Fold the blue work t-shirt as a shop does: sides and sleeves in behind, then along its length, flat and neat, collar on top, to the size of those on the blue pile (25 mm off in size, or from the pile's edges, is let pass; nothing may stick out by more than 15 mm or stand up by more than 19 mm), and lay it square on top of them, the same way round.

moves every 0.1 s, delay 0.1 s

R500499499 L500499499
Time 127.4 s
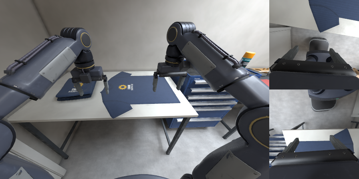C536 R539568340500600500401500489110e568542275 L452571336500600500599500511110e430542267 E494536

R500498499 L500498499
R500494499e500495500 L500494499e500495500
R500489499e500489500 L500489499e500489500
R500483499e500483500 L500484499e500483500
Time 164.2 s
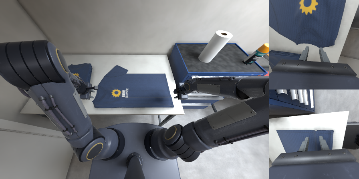C557 R580659339500597525501525403037e591542272 L418658339500597526500526403037e447537288 E500557

R497500538495500500500 L503501538494500500500
R497502539495500500500 L503502539494500500500
R497503540494500500500 L503503540494500500500
R497504539494500500503 L502504538495500500503
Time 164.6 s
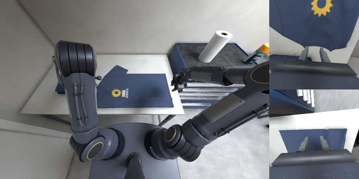C557 R579659356499599517501517401040e594549286 L419659355500599516500516401040e459546303 E500557

R497506538494500500500 L502506537495500500500
R497508536495500500500 L502508537495500500500
R498508533496500500500 L502509534495500500500
R498509532496500500500 L501510532495500500500
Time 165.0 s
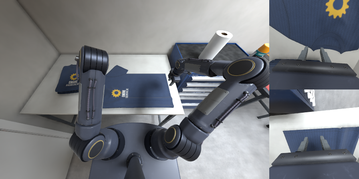C557 R578662371499600508501508400043e594559301 L420662371500600508500508400043e463558315 E500557

R499509528496500499500 L501510528496500500500
R498509524496500499503 L500509525497500500503
R499508521497500500500 L500508521498500499500
R499508517498500500500 L500508516498500499500
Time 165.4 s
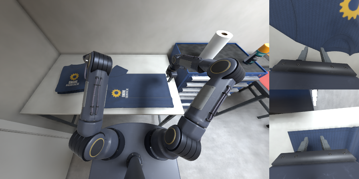C557 R577666383500600502501502400043e591569313 L421666383500600502500502400043e462570324 E500557

R499505511499500500500 L501506510
R499502504 L500502504
L500499500500500500500
hold
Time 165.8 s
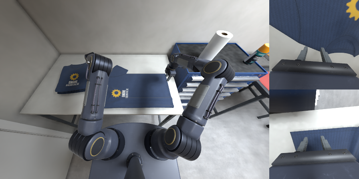C557 R577668387499600500501500400046e590575317 L421668387500600500500500400046e461575328 E500557

L499499499
hold
hold
hold
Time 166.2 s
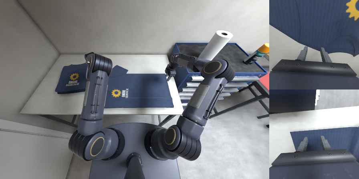C557 R577668387499600500501500400046e590575317 L421668387500600500500500400046e461575328 E500557

R499504499 L500504499e497502502
R499509500 L499510500e496505503
R499515500 L499515500
R500517501 L499517501
R500517500 L499517500
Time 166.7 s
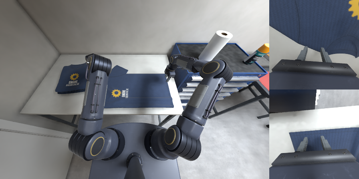C557 R577672387499600500501500400046e590577319 L421672387500600500500500400046e460577329 E500557

R499516500e502513505 L499516500
R499513499 L499513500
R500510499 L500510499
R500506499 L500507499
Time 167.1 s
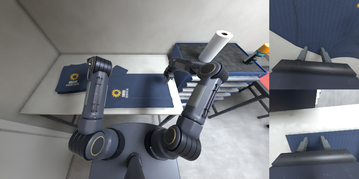C557 R577679388499600500501500400046e590581320 L420678387500600500500500400046e459581331 E500557

R500504499 L500505499
R500503499
L500501499
hold
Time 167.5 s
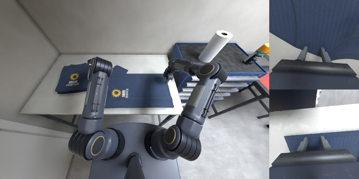C557 R577681388499600500500500400046e590582321 L421681388500600500500500400046e459582331 E500557

hold
R500503499500500500494 L499501499500500500494
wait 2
L500501499
hold
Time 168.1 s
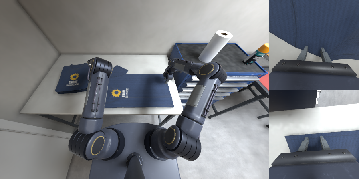C557 R577681388499600500500500400040e590582322 L420681388500600500500500400040e459583332 E500557

hold
R499502498500500500494 L500501499500500500494
hold
hold
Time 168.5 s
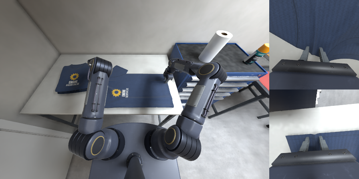C557 R577681388500600500500500400034e590582321 L420681388500600500500500400034e459583332 E500557

hold
R500503498500500500494 L500501499500500500494
hold
R500503499500500500497
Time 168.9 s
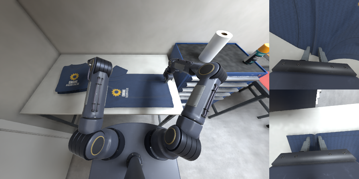C557 R577681388500600501500501400029e590582321 L421681388500600500500500400028e459583332 E500557

R500503499500500500490
hold
R500503498499499500509
hold
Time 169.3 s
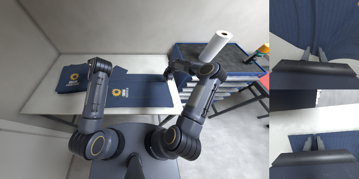C557 R577681388500600501500501400019e590582321 L421681388500600500500500400028e459583332 E500557

R500503498500500500500
hold
hold
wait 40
R499503498500500500494 L500501499501500500493
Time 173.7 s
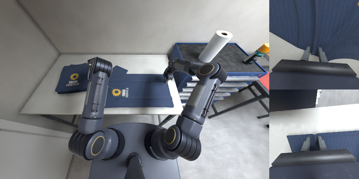C557 R577681388500600501501501400028e590582321 L421681388500600500500500400028e459583332 E500557

hold
hold
L500501499500500501504
hold
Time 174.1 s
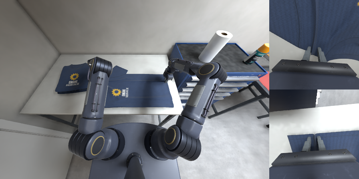C557 R577681388500600501501501400022e590582321 L421681388500600500500500400021e459582332 E500557

hold
hold
R500503498499500500494 L500501499500500500493
hold
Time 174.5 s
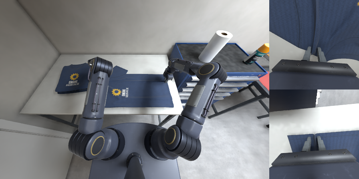C557 R577681388500600501500501400017e590582321 L421681388500600500500500400022e459582332 E500557

hold
L500501499500500500504
hold
hold
R500502498500500500493 L499501499500500500493
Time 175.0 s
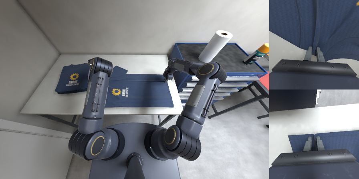C557 R577681388500600500500500400017e590582322 L421681388500600500500500400016e459583332 E500557

hold
R500503498500500500493
hold
hold
hold
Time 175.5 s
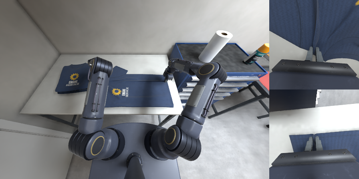C557 R577681388500600500500500400010e590582321 L421681388500600500500500400009e459583332 E500557

R500503499500500500495 L500501499500500500495
R500503499500500500495 L500501499500500500495
hold
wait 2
R500503498500500500490 L500501498500500500490
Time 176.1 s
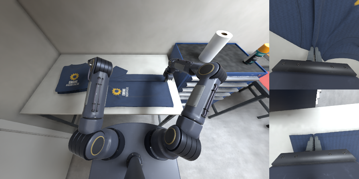C557 R577681388500600501500501400005e590582322 L421681388500600500500500400004e459583332 E500557

hold
hold
hold
hold
